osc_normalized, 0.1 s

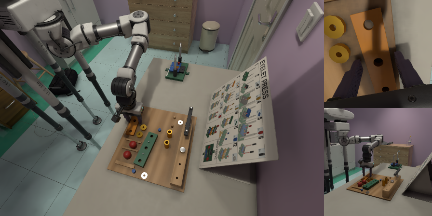R 598 -166 30, 0 0 -100, -100 -4 0, 52. Base. Camera 852 -489 639, -19 56 -81, 97 26 -5

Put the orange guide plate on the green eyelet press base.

[0.000, -0.001, -0.010, 0.000, 0.000, 0.000, 0.05, 0.000, 0.000, 0.000]
